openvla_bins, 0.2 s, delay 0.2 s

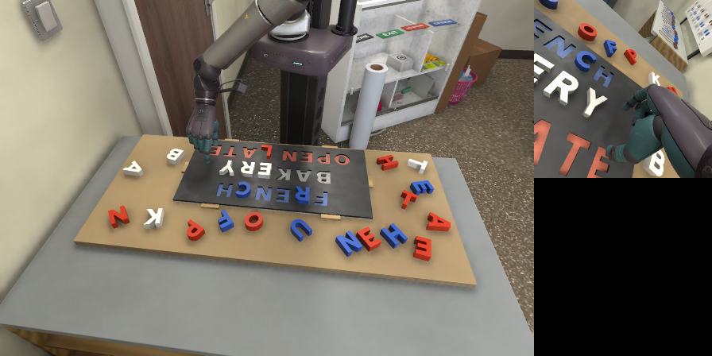R -166 -80 938, 2 70 71, -17 71 -69, 43, tips 15 7 125, 15 87 126, 7 43 74, -10 41 66, -21 39 59. Base. Camera 682, -2 -70 -71

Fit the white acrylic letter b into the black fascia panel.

99 125 134 128 137 137 115 128 128 128 128 128 128 128 128 128 128 128 128 128 128 128 128 128 128
